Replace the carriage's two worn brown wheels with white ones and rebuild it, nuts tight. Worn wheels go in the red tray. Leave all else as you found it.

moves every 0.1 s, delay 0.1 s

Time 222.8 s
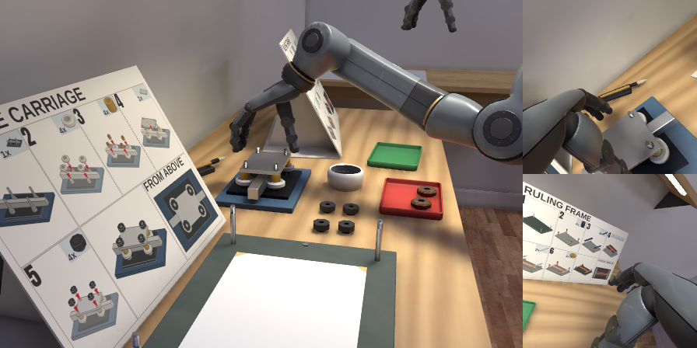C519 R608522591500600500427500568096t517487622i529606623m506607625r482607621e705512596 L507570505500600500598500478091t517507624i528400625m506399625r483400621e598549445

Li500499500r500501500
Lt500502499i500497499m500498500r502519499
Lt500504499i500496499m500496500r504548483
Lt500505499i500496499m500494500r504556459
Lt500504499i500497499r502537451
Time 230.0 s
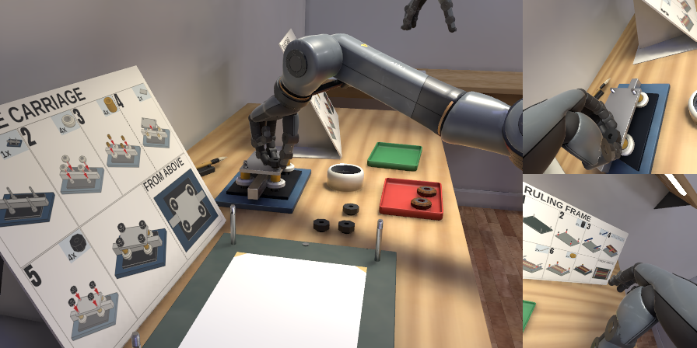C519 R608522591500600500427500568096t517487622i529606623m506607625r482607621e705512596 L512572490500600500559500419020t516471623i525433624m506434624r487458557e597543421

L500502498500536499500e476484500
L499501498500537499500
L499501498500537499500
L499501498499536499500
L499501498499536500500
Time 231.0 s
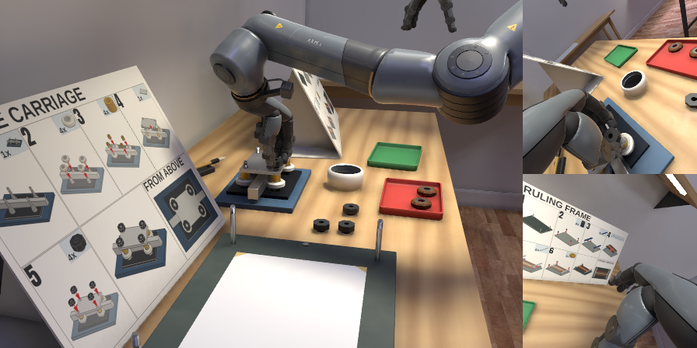C519 R608522592500600500427500568096t517487622i529606623m506607625r482607621e705512596 L511572490500600501452501412020t517470623i525433624m506434624r487458557e574527429

Lt502490497i499507498m500505498r500499499
L500500500t501497499i500502499m500502499r500500499
L500499501t500501500i500499500m500499500r500501500
L500498501t500501500i500499500m500499500r500501501
Lt500501500i500498500m500498500
L498499496t500502500i500498500m500497500
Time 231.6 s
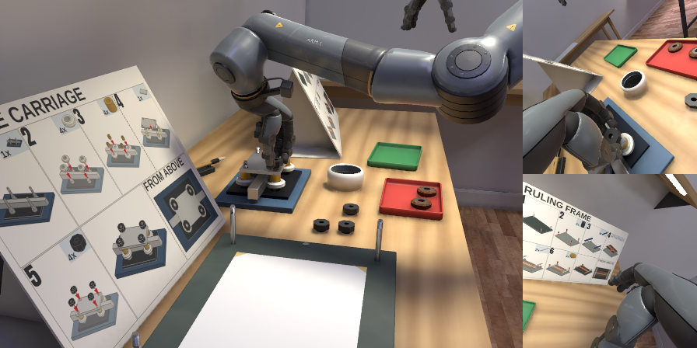C519 R608522591500600500427500568096t517487622i529606623m506607625r482607621e705512596 L511572490500600500452500412024t517472623i525431624m506433624r487458557e573527429

L498499490t500503500i500497500m500497500
L507500482t500502500
L517500481
L520501503i500502500
L514501528i500502500m500509498
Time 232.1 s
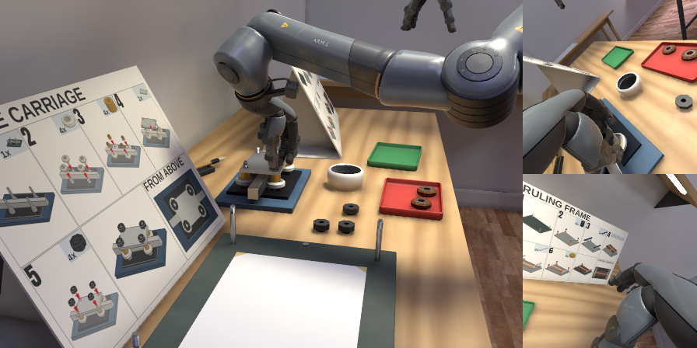C519 R608522592500600500427500568096t517487622i529606623m506607625r482607621e705512596 L515572485500600500452500412032t517475623i526428624m506424626r487458557e577529423

L498501528t500501500m500504499r500500502
L483500513t500502500m500501500r500501505
L479500511m500499500r500501505
R499500500 L479500515
L475500500t492494499
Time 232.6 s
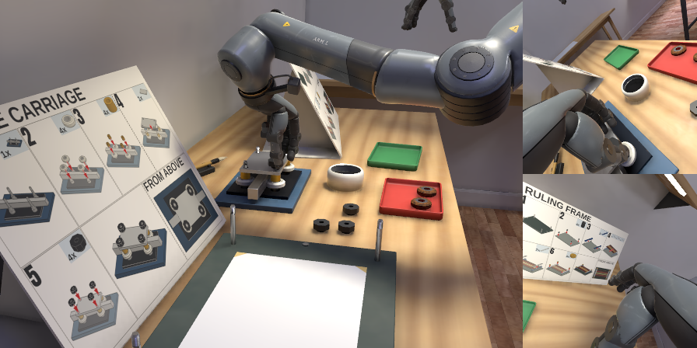C519 R608522591500600500426500568096t517487622i529606623m506607625r482607621e705512596 L513572493500600499453499412036t524482624i526430625m506430624r487459562e573527430

R500502503 L476500479t494491499
L497499477t498496500r500500502
L521499484t500499500r500500503
R501498497 L530500480t502501500
R499498497 L527500478
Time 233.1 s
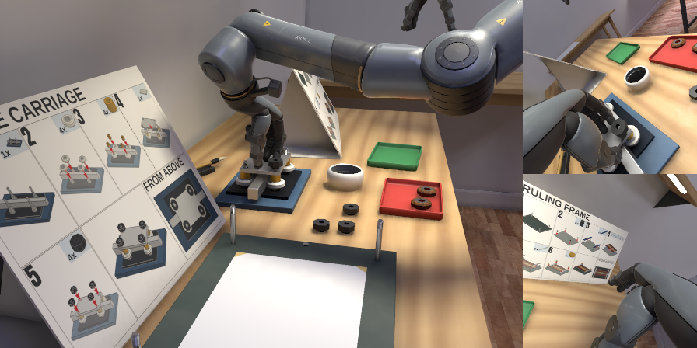C519 R608522592501600500427501568096t517487622i529606623m506607625r482607621e706512596 L508572490500600500452500412032t515476623i526425625m506430624r487459564e572525430

R498499498 L521502502i500503499m500505499
L513502528i500501500m500508499
L498501528
R501501503 L484500514i500499500m500501500
L480499512m500499500
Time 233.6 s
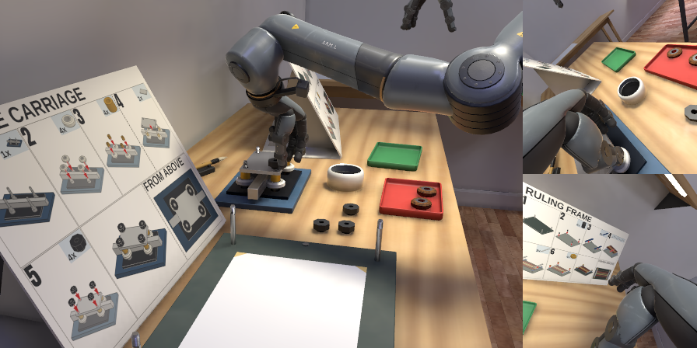C519 R607522591500600500427500568096t517487622i529606623m506607625r482607621e705512596 L516572492501600499452500412031t521478623i526430625m506431624r487459566e575528428

R500500500 L481499516t494497500
R499501501 L477500500t494492499
R501501503 L476500478t496491499
R502500501 L497499476t499497500r500501501
L521499484t501500500
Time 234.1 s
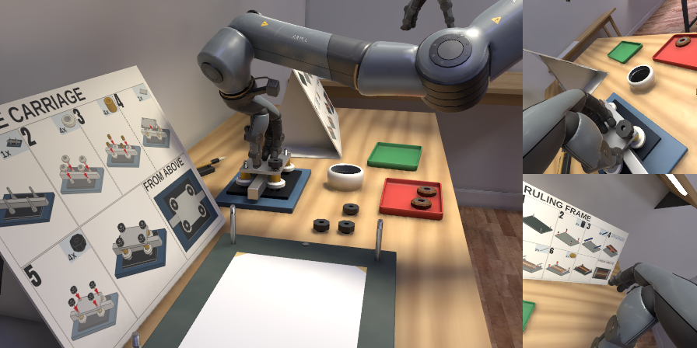C519 R608522592501600500427501568096t517487622i529606623m506607625r482607621e706512596 L504572491501600500452500412031t515476623i526428624m506429625r487459566e570524433

R500499497 L530501480i500503500r500500501
R500499497 L527500478i499506500
R499499498 L522501502t501501500
L514501528i500501500m500508498
L498501527
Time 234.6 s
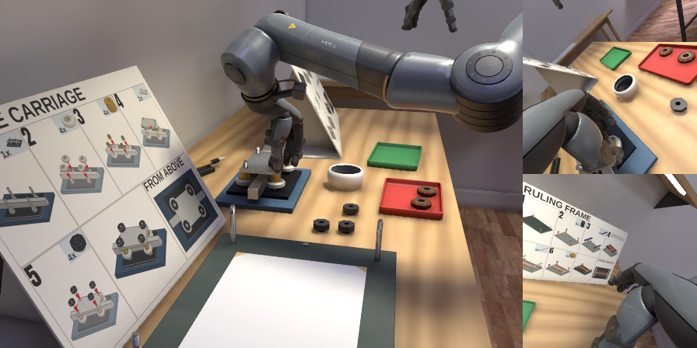C519 R608521591500600500427500568096t517487622i529606623m506607625r482607621e705512596 L517572488500600500452500412031t517477623i526430625m506428625r487460567e577529424

R501501503 L484501514i500499500m500501500
L480500513
R500500500 L481500516t494497500
L477500499t493492499m500499500
R500502503 L476500478t496490499
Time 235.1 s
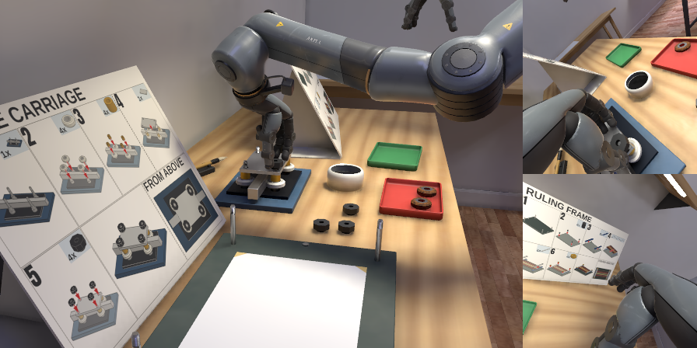C519 R608522591500600500426500568096t517487622i529606623m506607625r482607621e705512596 L509572495501600500452500412036t517482624i526429625m506430624r487460567e570525434

L497499476t499496500
R501498498 L520499484t501500500
L530500480t502502500i500504499
R500499497 L527500478i499507499
L522501502m500506499
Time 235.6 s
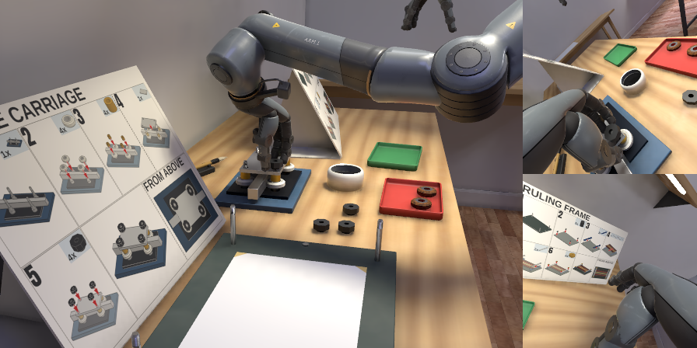C519 R608522592500600500427500568096t517487622i529606623m506607625r482607621e706512596 L513572486500600500452500412035t516477623i526428625m506422626r487460567e576528423

R498500499 L514501528i500501500m500509498
L498501528i500499500m500504499
R501501503 L484501515m500501500
L480500512m500499500
L481500515t494497499
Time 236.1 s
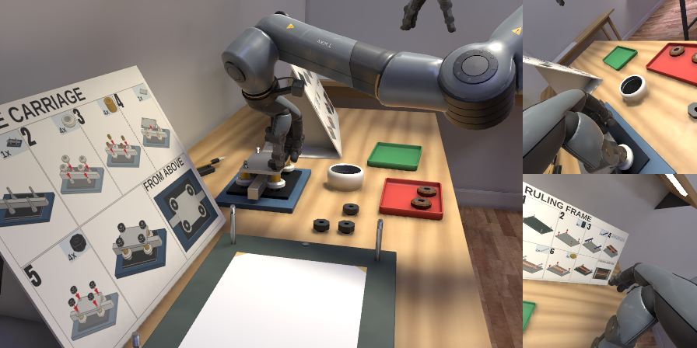C519 R608522591500600500427500568096t517487622i529606623m506607625r482607621e705512596 L515572493501600499453499412034t522480624i526430624m506430624r487460567e575528428

R499501501 L477500499t494492499m500499500
R501501503 L476500479t496490499
L497499476t500496500
R501498498 L521499483t501500500
R500498497 L530500480
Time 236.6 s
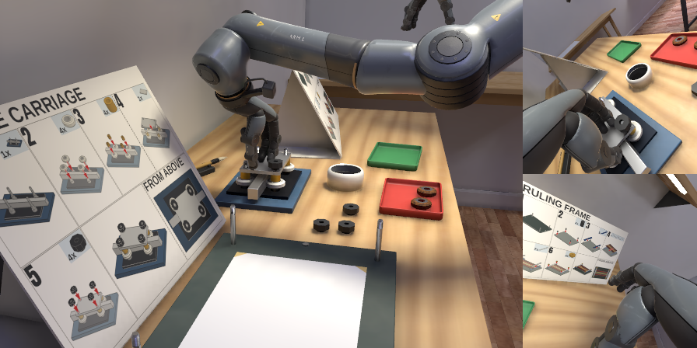C519 R608522592501600500427501568096t517487622i529606623m506607625r482607621e706512596 L506572490500600500452500412032t515475623i526424625m506429624r487460567e572525430

R500499497 L527500479i499506499
R499500498 L522502502t501501500i500504500
L514502528i500501500m500508498
L498501527
R501501503 L484500514i500499500m500501500
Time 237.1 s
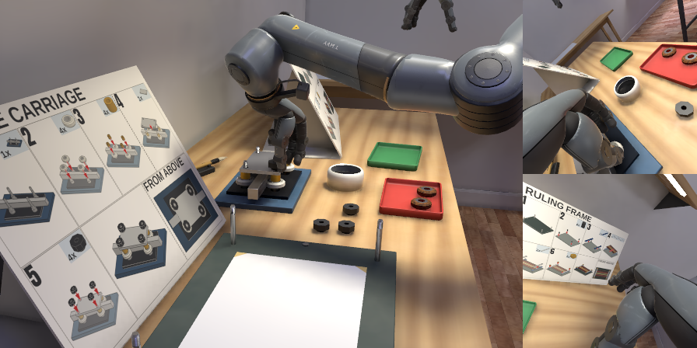C519 R607522591500600500427500568096t517487622i529606623m506607625r482607621e705512596 L517573491500600500452500412031t517477623i526430625m506429624r487460567e576529426

R501500501 L480499512
R500500500 L481499516t494497500m500499501
L477500500t493492499
R500501503 L476500478t496491499
L497499476t499496500
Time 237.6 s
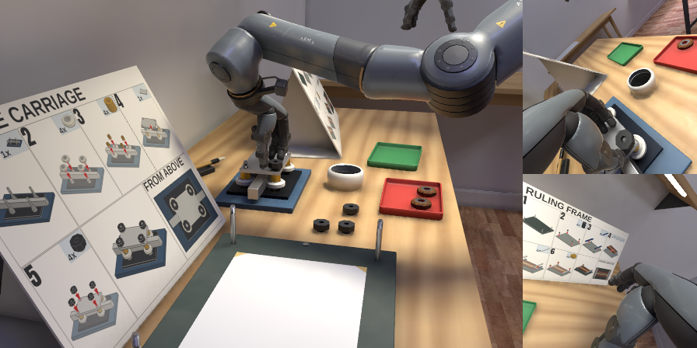C519 R607522592500600500427500568096t517487622i529606623m506607625r482607621e705512596 L506573493501600500452500412032t516478623i526429625m506429625r487460567e569523434

L521499483t501500500
R501498497 L530500480
R500499497 L526500477i499506499
L518501491t501501500m500506498
R498500499 L507502509i500501500m500509498
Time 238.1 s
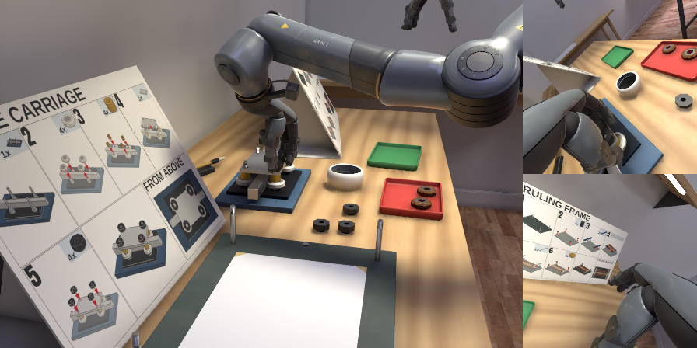C519 R608522591500600500427500568096t517487622i529606623m506607625r482607621e705512596 L515572484500600500452500412034t516477623i526429624m506423626r487460567e577528422

L493502517m500507498
R500501501 L484501516m500503499
R502500502 L487500510m500501500
hold
Lm500499500
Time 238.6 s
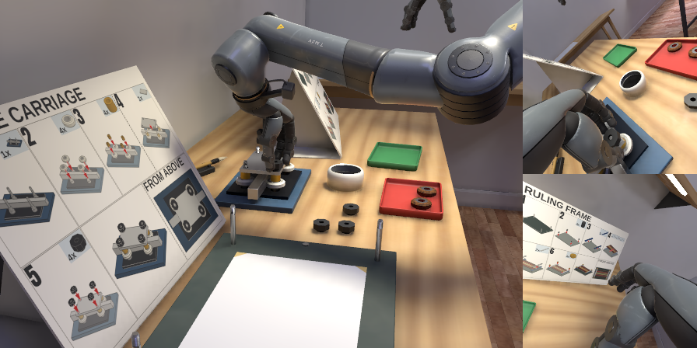C519 R608522592500600500427500568096t517487622i529606623m506607625r482607621e705512596 L511573490500600500452500412030t517477623i526430625m506431624r487460567e573526429

L501499499m500499500
L498499500
L488499503
L479499503
L480499497
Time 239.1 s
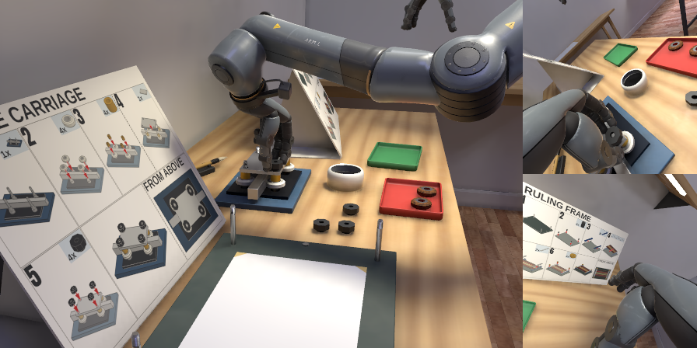C519 R608522591500600500427500568096t517487622i529606623m506607625r482607621e705512596 L509573491500600500452500412031t517477623i526429625m506430624r487460567e572525430

L489500491
L508500490
L525500490i500505499
R501499498 L532501481i499507499
R501498497 L527499477i499510499
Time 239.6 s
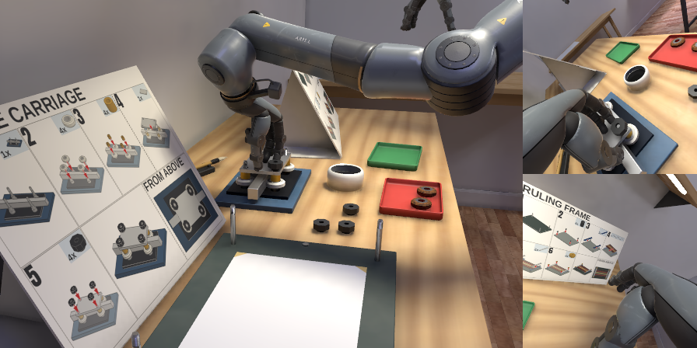C519 R608522592501600500427501568096t517487622i529606623m506607625r482607621e706512596 L508573489500600500452500412034t517477623i526423625m506430624r487460567e572525429

R500499497 L518501490i500505499
L507501509500497500500i500499500m500509498
L493501518500479500500m500506498
R500501503 L484499518500461500500m500504499
L488498509500452500500
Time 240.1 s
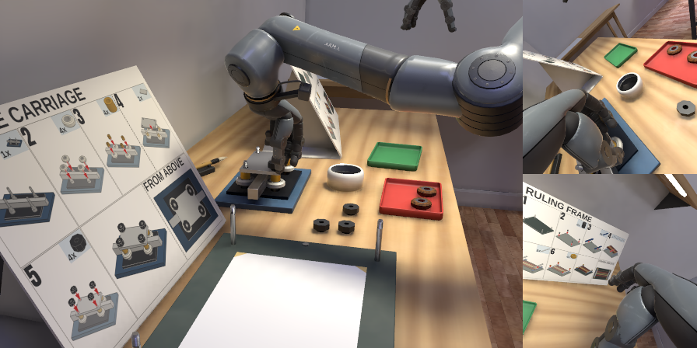C519 R607522591500600500427500568096t517487622i529606623m506607625r482607621e705512596 L514573489500600500472500404031t517477623i526430624m506428624r487460567e580531422

R502499499 L496499503500450501500m500503500
L501500501500450501500m500498501e535523491
L502500501501450501500
L502500502500450502500
L501500502500451502500m500499500e528524522
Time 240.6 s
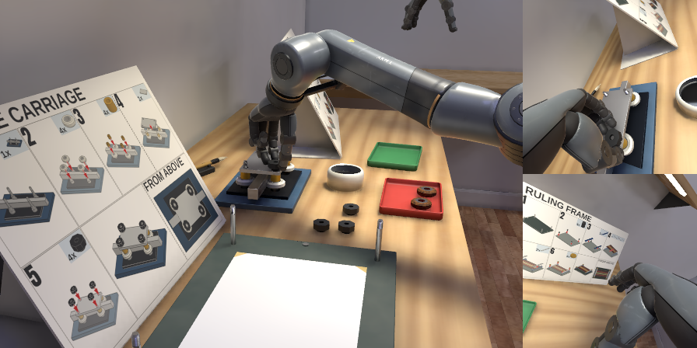C519 R608522591500600500427500568096t517487622i529606623m506607625r482607621e705513596 L512572490501600500554499416031t517477623i526430624m506430624r487460567e594540418

R499500500 L501499501500450501500
L501499500500450501500
L501499501499450501500
L501500501499453501500
L501499502499471501500
